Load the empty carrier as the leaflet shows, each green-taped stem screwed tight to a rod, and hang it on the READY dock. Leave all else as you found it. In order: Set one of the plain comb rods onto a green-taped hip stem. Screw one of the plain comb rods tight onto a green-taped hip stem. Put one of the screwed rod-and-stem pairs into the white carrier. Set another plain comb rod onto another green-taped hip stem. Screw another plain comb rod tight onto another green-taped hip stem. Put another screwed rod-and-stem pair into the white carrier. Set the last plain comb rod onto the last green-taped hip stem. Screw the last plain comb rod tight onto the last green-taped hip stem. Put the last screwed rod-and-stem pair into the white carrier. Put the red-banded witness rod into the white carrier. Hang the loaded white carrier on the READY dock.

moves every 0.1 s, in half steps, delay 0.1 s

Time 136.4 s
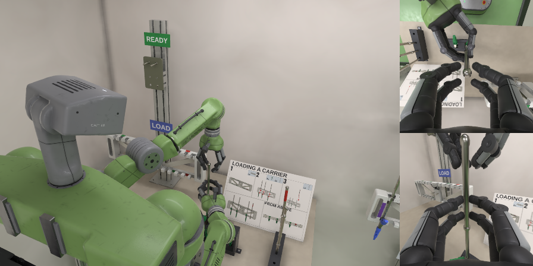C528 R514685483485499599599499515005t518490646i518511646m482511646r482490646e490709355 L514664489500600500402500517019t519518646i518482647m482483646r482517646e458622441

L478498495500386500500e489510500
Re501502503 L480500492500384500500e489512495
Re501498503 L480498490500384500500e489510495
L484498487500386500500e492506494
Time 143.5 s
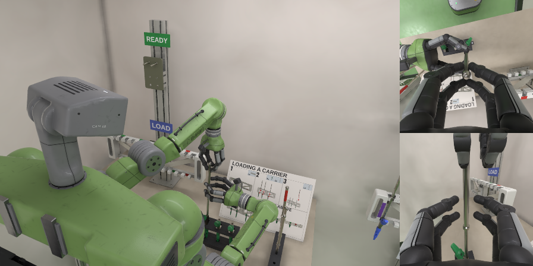C528 R515685484418499558558500582025t518480647i518521647m482521646r482479646e518695388 L516664489500600500419500558006t519510646i518489646m482494646r482507646e459625441

Rt500505500i500495500m500496500r500505500 L493498495i498507497
Rt500505500i500495500m500496500r500505500 Li498507498
Rt500505500i500495500m500496500r500505500 Li498507497
Rt500502500i500495500m500496500r500505500 Li498507497
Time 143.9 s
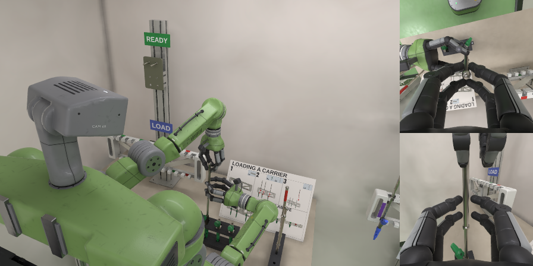C528 R515686485418499558558500582012t518487647i518515647m482516646r482485647e518695388 L516664488500600500419500558006t519510646i518488646m482494646r482507646e459625441

Rt500499500i500497500m500496500r500505500 Li498507497r500494497
Ri500499499m500496500r500501500 Li498507498
Rm500495500 Li498506498
Rt500505498i500491496m500494497r500508496 Li498506498
Rt500513494i500480491m500483492r500520491 Li498506498
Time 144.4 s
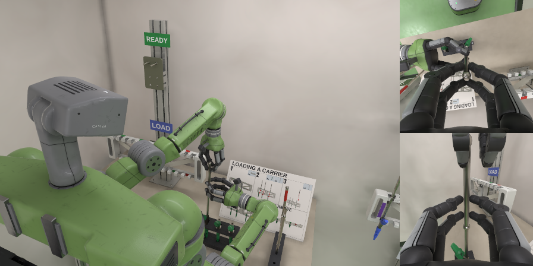C528 R515686485418499558558500582010t518487647i518513647m482512647r482487647e518695388 L516664488500600500419500558004t519510646i518489646m482494646r482507646e459625441

Rt500520490i500471485m500474485r500529484 Li498506498
Ri500470484m500473485r500530484 Li497507498
Li497507498
Rr500529484 Li497507498
Li497507497
Li497507497
Li497507497
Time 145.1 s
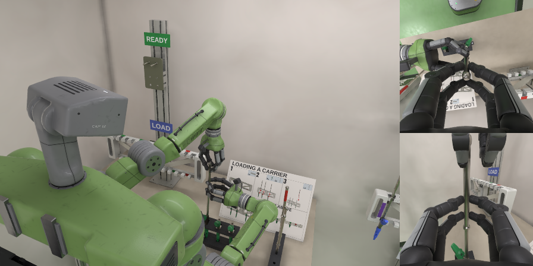C528 R515686485418499558558500582004t518491645i518511646m482510646r482490646e518695388 L516664488500600500419500558004t519510646i518489646m482494646r482507646e459625441

R497498497501508498500 L494500498500508500500i497507498
R495498496501522498500 L495498496500522500500i497507498e502496501
R493498495500532500500e459534453 L496498494500532500500i497507497
R492498492500536500500e452538448 L497498492500536500500i497507497
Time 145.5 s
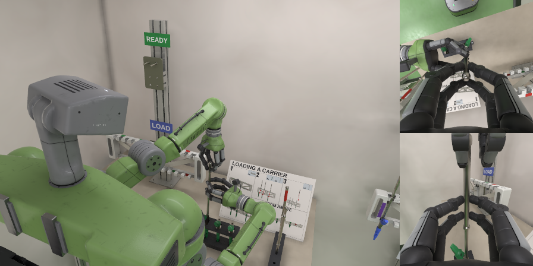C528 R515685485425500566566500575004t518491645i518511646m482510646r482490646e515697385 L517664488500600500425500566003t519509646i518490647m482494646r482507646e459625441

R492498492501536498500e452536448 L496498494500536500500i497507497r500493497e502496501
R492498494501536498500e450528449 L498496495501536498500t500496498i497507497m500508496r500491497
R491498496502536501500e450524449 L497498497501536498500t500495498i497509496m500510495r500490496
R489498495502538501500e450520449 L498498495501536498500t500494498i497511496m500512495r500488495e502500501
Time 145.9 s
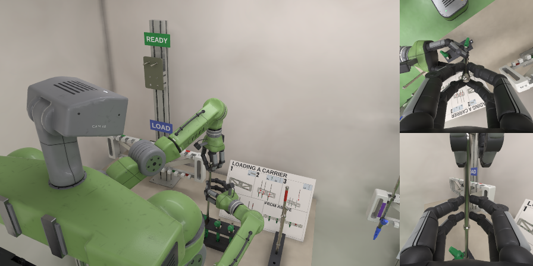C528 R515686484447500585585500553004t518491645i518512647m482511646r482490646e503705371 L517664487500600499448501586000t519507645i518491645m482495646r482506646e460625441

R489498495501538498500e453516450 L496498494500536500500t500494498i497512495m500513494r500487494
R489498495501536498500e456512454 L496498494500536500500t500493497i500512494m500515493r500485493
R489498495500536500500t500515492i500469482r500527485e462508456 L499498493501536498500t500492496i500513494m500516492r500484492
R491498496500538500500e466506458 L499498493501536498500e503500499
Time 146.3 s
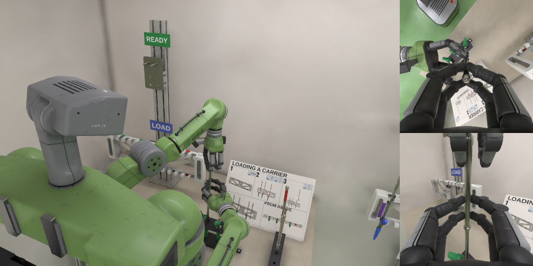C528 R515686485471500596596500529004t518492644i518513647m482512647r482492645e494708361 L517664487500600500472500596000t519505645i518494645m482495646r482506646e460625440

R491500496501538498500 L499498493500536500500
R491500496501538498500t500514493i500468481m500471483r500525486 L499498493500536500500t500495498i500510496m500514494r500486494
R491498496500528500500 L499498493501528498500t500498500i500506498m500509497r500491497
R493498497503514499500 L498500495t500497499i500507497m500511496r500489496
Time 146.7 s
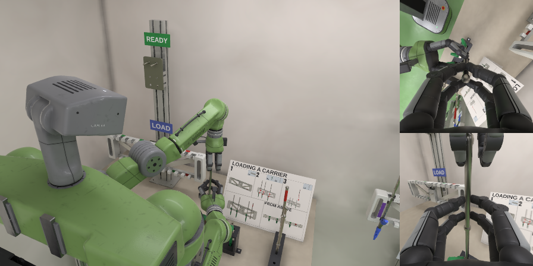C528 R515686484496500600600500504004t518493644i518513647m482512647r482492645e489708353 L518664486500600500497500600000t519505645i518493645m482495646r482506646e460626440

R494498498t500514494m500472484 Lt499495498i500509496m500512494r500488494
Rm500471483r500524487 L497500497500500500500t499494497i500511495m500514493r500486493
Lt500493496i500513494m500516491r500484492
R494498498498492499500t500511495i500470483m500475486r500521489 L496498498500492500500t500494497
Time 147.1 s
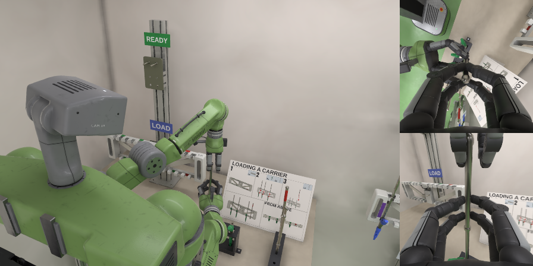C528 R515686484497499600600500503004t518493645i518513647m482512647r482492645e489708353 L518664486500600500498500600000t518504645i518494645m482495647r482506646e460626440

R494498498498478499500t500509496i500473485m500478488r500519491 L496498500500476500500t500493497i500513494m500517491r500483492
R497498497500468500500t500508496i500474486m500479489r500517492 L497498503501466498500
R499498497501464498500t500507497i500475487m500480490r500515493 L497498503501464498500
R499498497501462498500i500476488m500481491r500515494 L497498503500462500500t500494497i500511495m500514493r500486493
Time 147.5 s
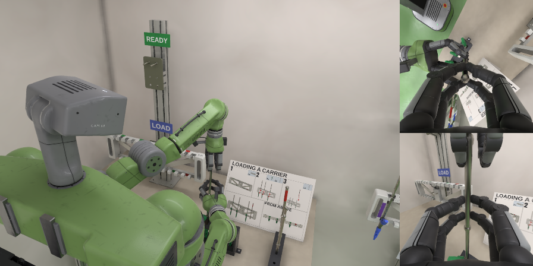C528 R515686484478500598598500522004t518492645i518513647m482512646r482491645e492708358 L518664487500600500479500598000t519505645i518494645m482495646r482506646e460624440

R497498497500462500500t500507497i500477488m500482491r500515494 L495498502500462500500t500503499i500501498m500502497r500497497
R495498496501470498500t500506497r500514494 L497498503500470500500t500513501i500490501m500489500r500510500
R493496495501484498500m500483492 L499498502t500515501i500486501m500484500r500515500
Rt500506498i500477489 L500498500501494498500t500512502i500485502m500486501
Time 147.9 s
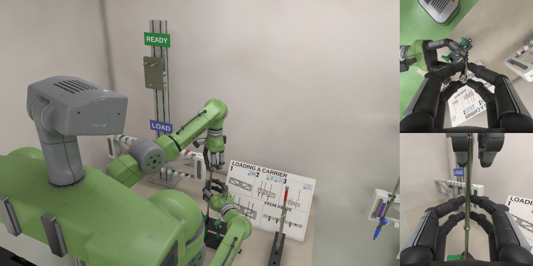C528 R515686484460500592592500540005t518492645i518513647m482512646r482491646e498707365 L518664488499600500460500592007t519512645i518489645m482491646r482509646e460622440

L501498498i500489501
R494498498 L498498499i500495500
Rt500510496i500482491m500486493 Li500501500
hold
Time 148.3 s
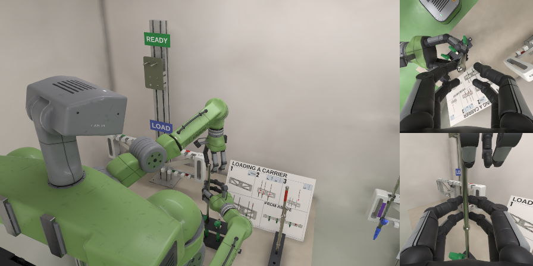C528 R514686484459500591591500541004t518489647i518509645m482510645r482489647e498707365 L519664488500600500459500591028t519521647i518476647m482479647r482521646e461621441

hold
hold
Ri500484492m500487494 L492496488
L491496479t500497500i500503500m500503500r500498500
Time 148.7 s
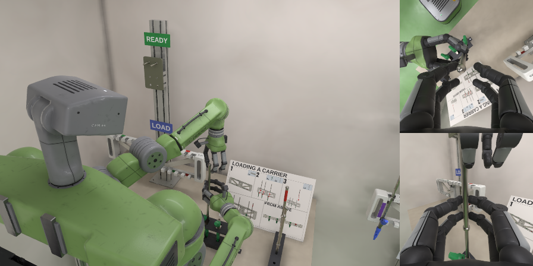C528 R515686484459500591591500541004t518489647i518509645m482509645r482489647e498707365 L519664488500600500459500591026t519521647i518479647m482479647r482521646e461622441

L492498482t500494500i500505500m500505500r500496500
Rt500511495 L493498491i500505500r500496500
Rm500488495r500517493 Lt500494500i500505500m500505500r500496500
Lt500494500i500505500m500505500r500496500
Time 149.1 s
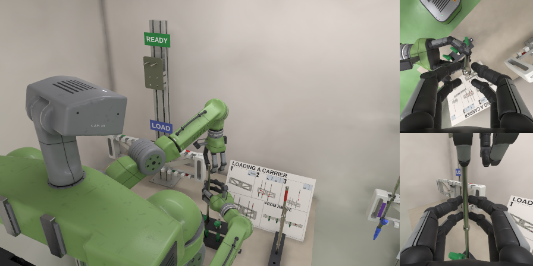C528 R514686484459500591591500541004t518489647i518509645m482509645r482489647e498707365 L518663486500600500459500591015t519515647i518484647m482484647r482517646e460623439

Lt500494500i500505500m500505500r500496500
Lt500499500i500505500m500505500r500496500
Li500506500m500505500r500496500
Li500501499m500505500r500496500
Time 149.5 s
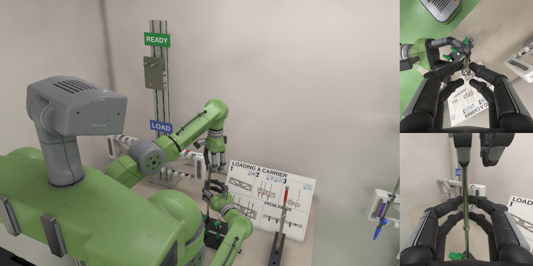C528 R515686484459500591591500541004t518489647i518509645m482509645r482489647e498707365 L518663486500600500459500591008t519512647i518488647m482490647r482513646e460622439

Li500500499m500505500r500496500
Lm500505500r500495500
Lr500495500
Lr500495500
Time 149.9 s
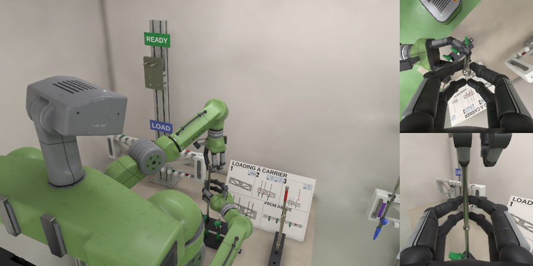C528 R515686484459500591591500541004t518489647i518509645m482509645r482489647e498707365 L518663486500600500459500591009t519513647i518487647m482494647r482508647e460622439

Lt500496499i500504499m500504498r500497499
Lt500491496i500510496m500511494r500491495
Lt500488494i500516493m500517491r500486492
Ri500485493r500517492 Lt500488494i500517492m500517491r500484491
hold
Li500516493r500485493
Lt500489495
Rt500509496i500488495m500491497r500513494
Rt500503499i500496499m500497499r500505499 L494498498
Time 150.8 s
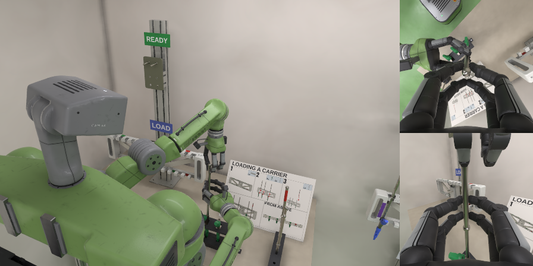C528 R515686484459500591591500541004t518489647i518509645m482510645r482489647e498707365 L519664486500600500459500591005t519510646i518489646m482496646r482507646e460623439

Rt500499500i500501500m500501500r500499500
Rt500498500r500499500
Rt500498500i500501500m500501500r500498500
Rt500498500i500502500m500502500r500498500
Rt500495500i500506500m500506500r500493500
Rt500492499i500510500m500509500r500491499
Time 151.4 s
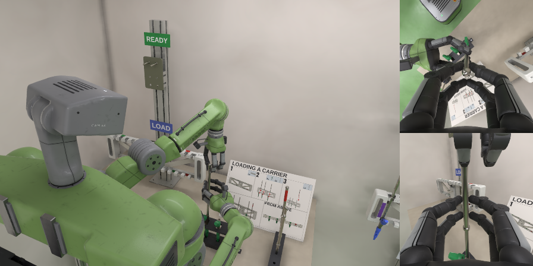C528 R515686484459500591591500541010t518486647i518512646m482512646r482486647e498707365 L518664486500600500459500591005t519510646i518489646m482496646r482507646e460623439

Rt500493500i500508501
Rm500505501r500496500
Rr500499500
Ri500501500
R496498498500502500500m500501500 L494498498500496500500
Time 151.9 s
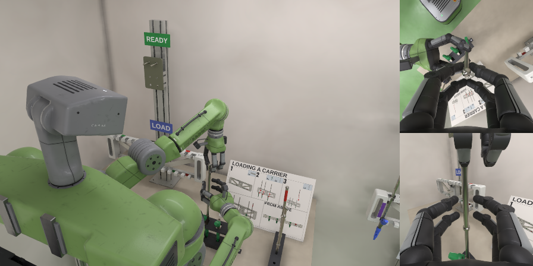C528 R515686484459500591591499541026t518478647i518521647m482521647r482478647e498707365 L518664486500600500459500591005t519510646i518489646m482496646r482507646e460623439

R493498495500516500500i500501500 L489498500500468500500
R488500493500530500500 L485498505500440500500e494498504
R485498489500536500500e474502470 L481498505500426500500e493504506
R485496489501534498500 L480498502500428500500e494506504
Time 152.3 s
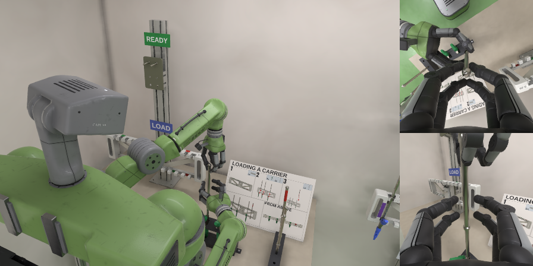C528 R514686483472500596596500528027t518478647i518521647m482522647r482478647e494707361 L517664487500600500434500576005t519510646i518489646m482496646r482507646e459622439

R490496492503522499500 L485498500500454500500e495502502
Le499498502
R501500498500502500500
R500500500 L498498499500500500500
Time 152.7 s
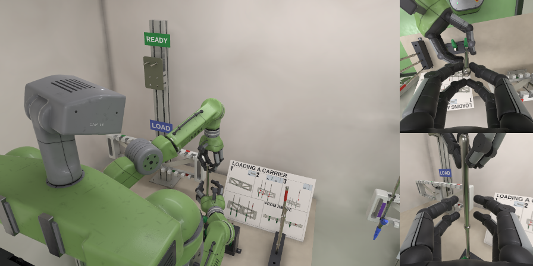C528 R513685482485500599599499515027t518478647i518521647m482522647r482478647e490708354 L515664487500600500416500555005t519510646i518489646m482496646r482507646e458623440

hold
hold
hold
hold
hold
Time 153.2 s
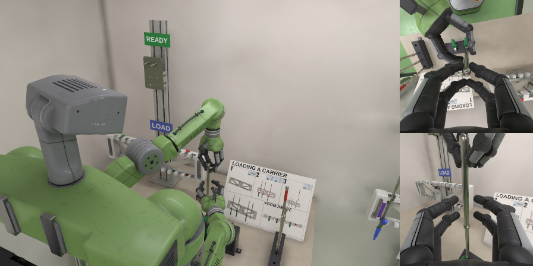C528 R513685482485500599599499515027t518478647i518521647m482522647r482478647e490708354 L515664487500600500416500555005t519510646i518489646m482496646r482507646e458623440

hold
Rt500506500i500495500m500495500r500505500
R499498497
Rt500506500i500495500m500495500r500505500
Rt500506500i500495500m500495500r500505500
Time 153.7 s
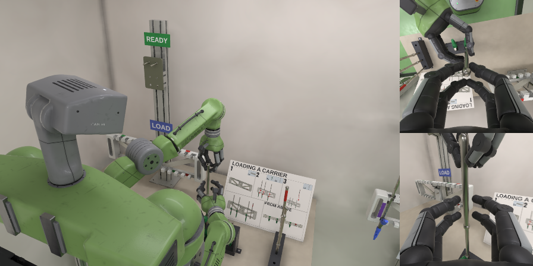C528 R514685482485500599599499515017t518484647i518517647m482517647r482483647e490708354 L516664487500600500416500555005t519510646i518489646m482496646r482507646e458623440

Rt500506500i500495500m500495500r500505500
Rt500506500i500495500m500495500r500505500 Lt500492497i500513495m500512494r500489495
Rt500500499i500495500m500495500r500505500 Lt500497499i500504498m500504498r500496498
Ri500495500m500495500r500505500 L495496496t500501500i500499500m500499500r500501500
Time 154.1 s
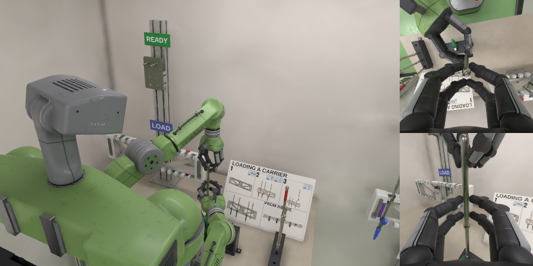C528 R513685482485500599599499515008t518488647i518512647m482512647r482487647e490708354 L516664487500600500416500555006t518511647i518489646m482496646r482507646e458623440

Rt500504499i500498499m500498499r500502499 Lt500501500m500499500r500501500
Rt500509498i500493497m500493497r500508497 Lt500502500i500498500m500498500r500502500
Rt500513496i500487494m500487494r500514493 Lt500502500i500498500m500498500r500502500
Rt500514494i500483492m500483492r500517492 Lt500505500i500494500m500493500r500507500
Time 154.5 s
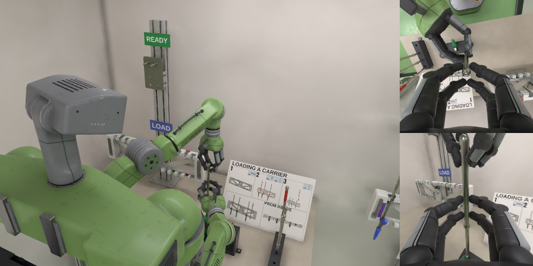C528 R513685482485500599599499515006t518489647i518512647m482512647r482489647e490708354 L516663487500600500416500555011t518513647i518486646m482493646r482509646e458622440

Lt500511500i500489500m500484500r500513500
Rt500512495i500482492r500515493 Lt500508500i500491500
Li500495500
Lr500504500
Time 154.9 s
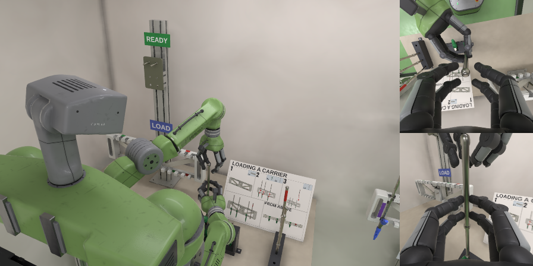C528 R513685482485500599599499515005t518490647i518511647m482511646r482490646e490708354 L515663487500600500416500555029t518522647i518477647m482479646r482521646e458622440

hold
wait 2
L496500498500504500500t500503500i500498500m500498500r500502500
L500500496500526500500
L501498492500554500500t500502500m500498500
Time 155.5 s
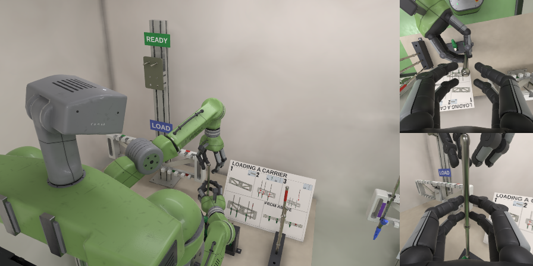C528 R513685482485500599599499515005t518490647i518511647m482511646r482490646e490708354 L516664487500600500418500557032t518524647i518476647m482477646r482524646e458623440

L503498488500578500500
L503498486500592500500
L502498484500600500500e504510495
L501500483500600500500e501506492
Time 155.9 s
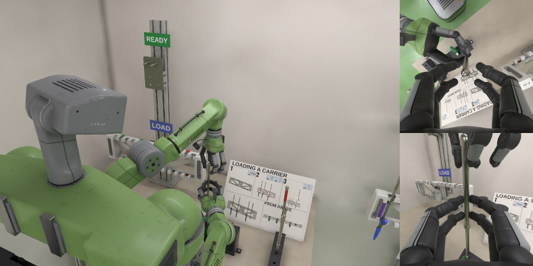C528 R513685482485500599599499515005t518490647i518511647m482511646r482490646e490708354 L517663485500600500464500593034t518525647i518475647m482475647r482525646e460625439

L497500481500600500500e499506491
L492498482500600500500e497506492
L490498483500600500500e494508493
Re502502505 L489498485500598500500e494510493
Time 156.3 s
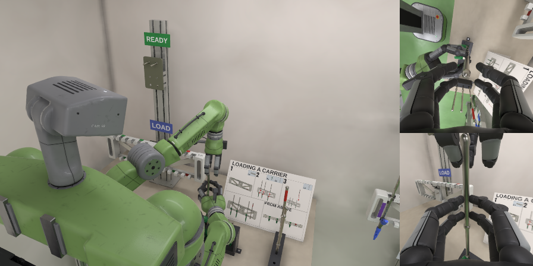C528 R513685482485500599599499515005t518490647i518511647m482511646r482490646e490709354 L517663482500600500537500593034t518525647i518475647m482475647r482525646e459627437

Re501498503 L488498486500586500500e493506495
L488498493500570500500e494500498
Re501496503 L481500503500540500500e491504505
L473498517
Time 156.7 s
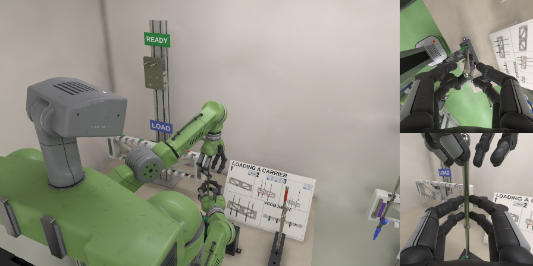C528 R513685482485500599599499515005t518490647i518511647m482511646r482490646e490708354 L516663480500600500582500558034t518525647i518475647m482475647r482525646e457628436

L462498534
L453498546
L449500550
L450500547
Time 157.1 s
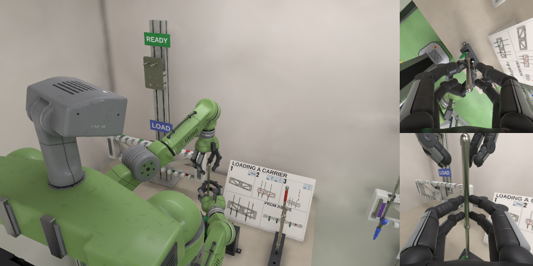C528 R513685482485500599599499515005t518490647i518511647m482511646r482490646e490708354 L508663488500600500583500556034t518525647i518475647m482475647r482525646e453628440

L461498536500500500500
L474498522
L486498507
L494498500
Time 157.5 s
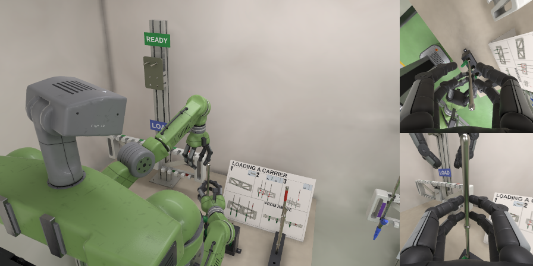C528 R513685483485500599599499515005t518490647i518511647m482511646r482490646e490708354 L501664495500600500583500556034t518525647i518475647m482475647r482525646e451628443

hold
hold
hold
hold
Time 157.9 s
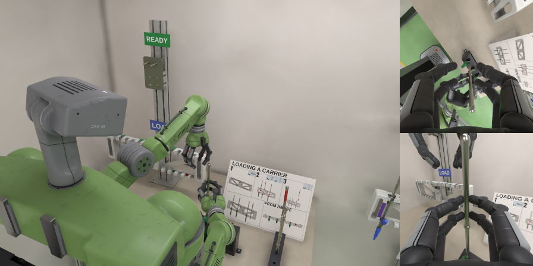C528 R513685482485500599599499515005t518490647i518511647m482511646r482490646e490708354 L501663495500600500583500556034t518525647i518475647m482475647r482525646e450628443

hold
L498500499
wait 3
R496498498t500513494i500480489m500480490r500516492
R496494498i500479489r500517492
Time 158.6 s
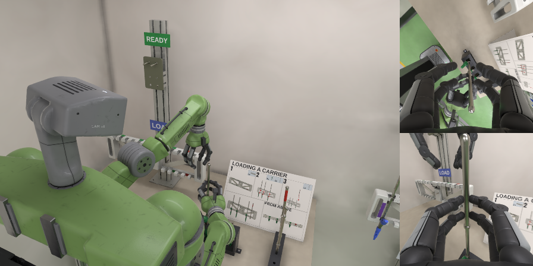C528 R513685482485500599599499515005t518490647i518511647m482511646r482490646e490708354 L501664496500600500583500556034t518525647i518475647m482475647r482525646e451628444

R497490497
R496488494497500501500
R496488494496500500500
R496490494
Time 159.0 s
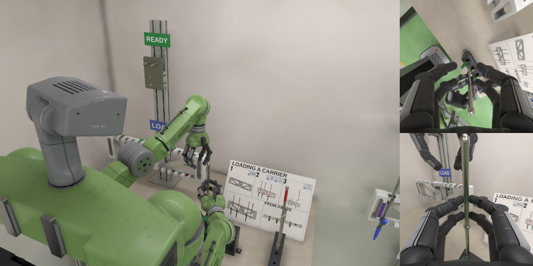C528 R513684482485501599599500515005t518490647i518511646m482511646r482490646e490708354 L501664496500600500583500556034t518525647i518475647m482475647r482525646e450628444

R497490497498500499500
R496490498
R496490498
R496490498
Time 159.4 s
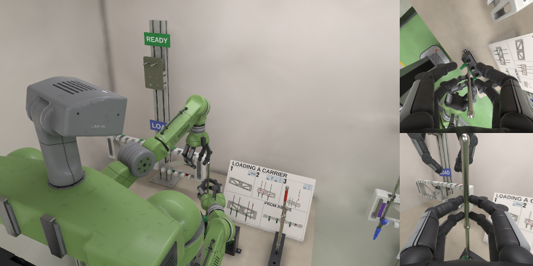C528 R513682482485502599599500515005t518490647i518511646m482511646r482490646e490707354 L501664496500600500583500556034t518525647i518475647m482475647r482525646e451628444

R499490497
R499488497
R499488497
R496486498
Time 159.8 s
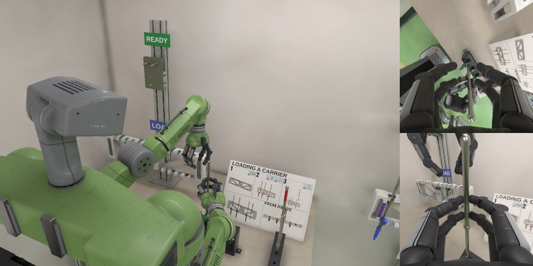C528 R513681482485502599599500515005t518490647i518511646m482511646r482489646e490707355 L501664496500600500583500556034t518525647i518475647m482475647r482525646e450628444

R496488498
hold
hold
hold
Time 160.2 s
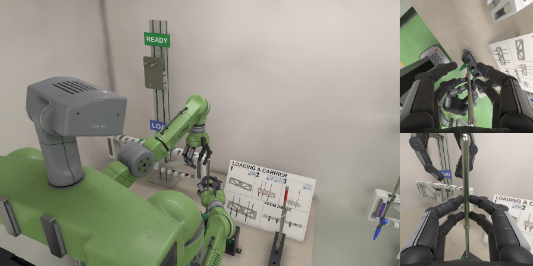C528 R513679482485502599599500515005t518490647i518511646m482511646r482489646e490707355 L501664496500600500583500556034t518525647i518475647m482475647r482525646e450628444

R499484497 L484498507
R497466497 L468498519
R496446498 L449498535
R496432500 L433500546
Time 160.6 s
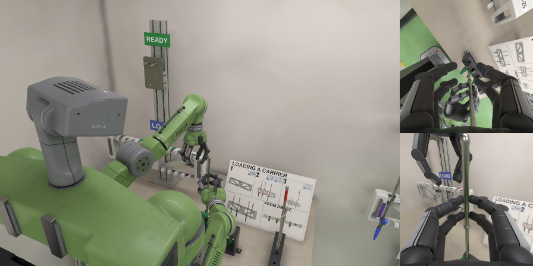C528 R513673481485502599599500515005t518490647i518511646m482511646r482490646e491706357 L496664500500600500583500556034t518525647i518475647m482475647r482525646e447629446

R496422500 L423500555
R496420500e511490522 L419498560e460492533
R494424508e520480545 L424498553500494500500
R491432522 L435498542500484500500t500499500i500501500m500501500
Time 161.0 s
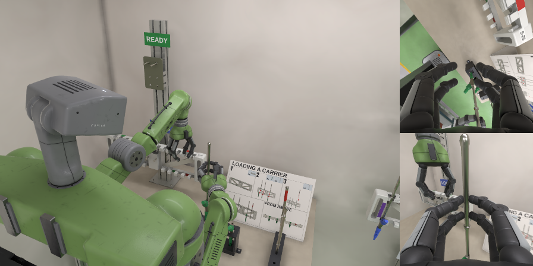C528 R513657483485502599599500515005t518490647i518511646m482511646r482489646e495702365 L480663512500600500582500557034t518525647i518475647m482475647r482525646e439627452

R484458550 L449500529500474500500r500499500
R477488573 L462498519502466501500r500500501
R473516580 L469498513502462501500t500499500i500501500r500499500
R476536574 L469500513500462500500t500499500i500501500m500501500r500498500
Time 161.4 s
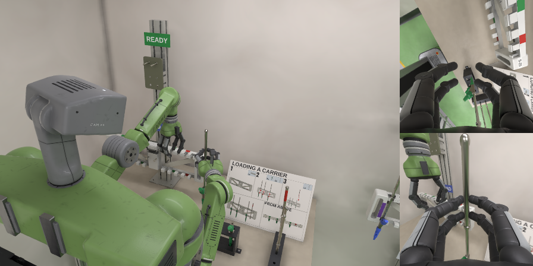C528 R509654497485503599599500515005t518490647i518511646m482511646r482489646e497698376 L471664518500600500567500574032t518524647i518476647m482476646r482524647e435627454

R478554563 L467498512500462500500t500496499i500505499m500505499r500495499
R481564551 L468496510500462500500t500499500i500502500m500502500r500498500
R485566541e497508507 L468496510500462500500t500496499i500505499m500505499r500495499e488500512
R487558536e497508512 L469496511500462500500t500500501i500500501m500500501r500499500e489504515
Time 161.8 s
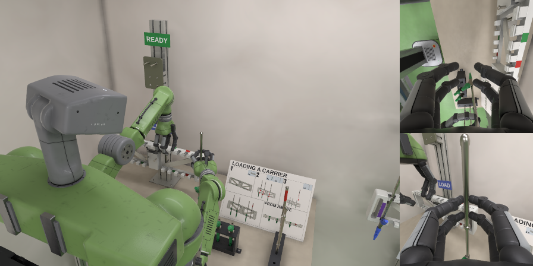C528 R505666509485502599599500515005t518490647i518511646m482511646r482489646e496699380 L465664521501600500543500590026t518522646i518479646m482479646r482521646e431626455

R491546527e498506510 L469500513499462502500r500501500
R493530517e501504509 L469500511499462502500r500501501
R496514505e500500504 L472498510502466501500
Re501500503 L474498506502470501500e489506511
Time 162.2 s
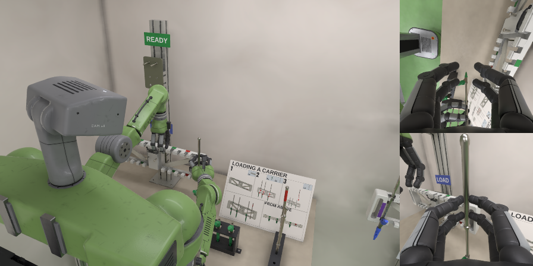C528 R503674514485502599599500515005t518490647i518511646m482511646r482489646e496700381 L459664525500600500517500599027t518522647i518479647m482479647r482521647e428625457

L481498503500478500500
R499498497 L487498499500486500500
L494496500
hold
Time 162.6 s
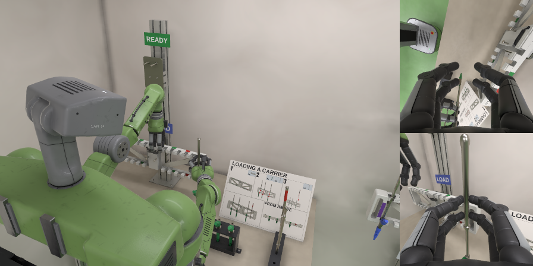C528 R503673514485502599599500515005t518490647i518511646m482511646r482490646e495700381 L456664526500600500505500600027t518522647i518479647m482479647r482521647e427625458

hold
hold
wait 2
R500496496 L499498493
R502496494 L501498492
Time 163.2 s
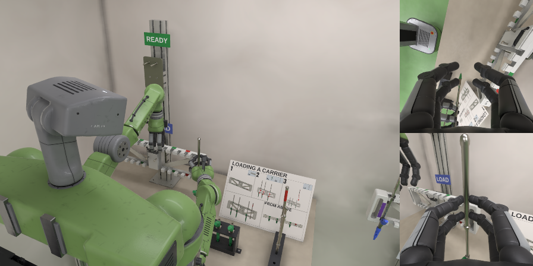C528 R503673514485502599599500515005t518490647i518511646m482511646r482490646e495700381 L456664526500600500506500600027t518522647i518479647m482479647r482521647e427625458

hold
hold
hold
hold
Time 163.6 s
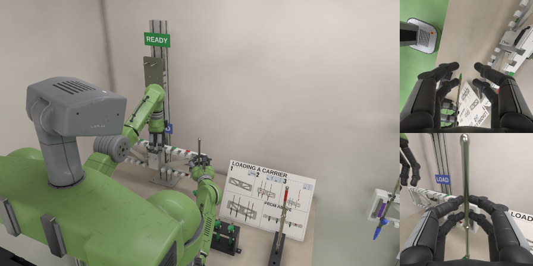C528 R504673513485502599599500515005t518490647i518511646m482511646r482490646e496700381 L456664525500600500506500600027t518522647i518479647m482479647r482521647e427625458

hold
B500502500
B500508500
B501517500
B501525501
B501533501
